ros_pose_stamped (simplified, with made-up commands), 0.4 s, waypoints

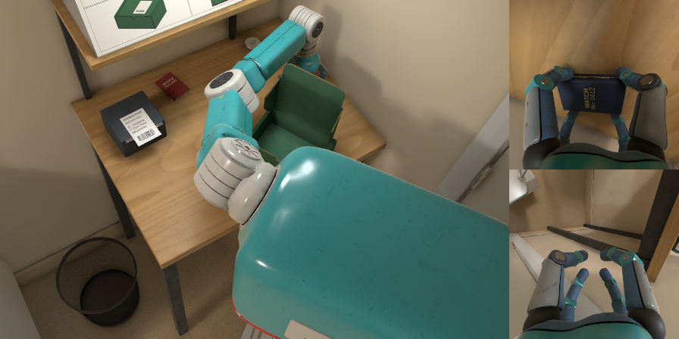R 306 -56 782, 35 65 -67, 85 9 52, 28, tips 0 -21 123, 21 0 123, 0 21 123, -21 0 123. L 566 313 877, -2 -12 -99, -61 79 -8, 79, tips 0 49 123, 46 0 123, 0 -44 123, -42 0 123. Base. Camera -366 101 2031, 47 16 -87, 42 -91 6
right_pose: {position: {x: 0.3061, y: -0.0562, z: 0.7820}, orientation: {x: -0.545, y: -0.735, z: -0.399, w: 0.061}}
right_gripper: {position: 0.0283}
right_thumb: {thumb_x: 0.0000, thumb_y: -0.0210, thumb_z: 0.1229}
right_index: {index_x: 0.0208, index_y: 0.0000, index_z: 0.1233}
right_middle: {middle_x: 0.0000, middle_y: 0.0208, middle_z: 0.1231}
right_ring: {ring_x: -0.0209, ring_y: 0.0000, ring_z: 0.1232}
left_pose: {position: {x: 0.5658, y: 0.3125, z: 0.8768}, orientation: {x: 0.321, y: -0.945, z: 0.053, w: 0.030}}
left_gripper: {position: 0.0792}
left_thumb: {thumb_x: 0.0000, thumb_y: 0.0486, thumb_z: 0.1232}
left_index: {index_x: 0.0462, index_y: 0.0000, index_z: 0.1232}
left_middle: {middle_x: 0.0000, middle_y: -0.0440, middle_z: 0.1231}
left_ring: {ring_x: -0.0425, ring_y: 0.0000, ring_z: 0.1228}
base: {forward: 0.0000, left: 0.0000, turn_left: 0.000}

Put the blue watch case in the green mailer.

right_thumb: {thumb_x: 0.0000, thumb_y: -0.0213, thumb_z: 0.1230}
right_index: {index_x: 0.0212, index_y: 0.0000, index_z: 0.1234}
right_middle: {middle_x: 0.0000, middle_y: 0.0205, middle_z: 0.1234}
right_ring: {ring_x: -0.0210, ring_y: 0.0000, ring_z: 0.1235}
left_pose: {position: {x: 0.5529, y: 0.3381, z: 0.8951}, orientation: {x: 0.323, y: -0.945, z: 0.054, w: -0.005}}
left_gripper: {position: 0.0642}
left_thumb: {thumb_x: 0.0000, thumb_y: 0.0387, thumb_z: 0.1226}
left_index: {index_x: 0.0242, index_y: 0.0000, index_z: 0.1192}
left_middle: {middle_x: 0.0000, middle_y: -0.0234, middle_z: 0.1194}
left_ring: {ring_x: -0.0235, ring_y: 0.0000, ring_z: 0.1191}
base: {forward: -0.0002, left: 0.0000, turn_left: 0.000}
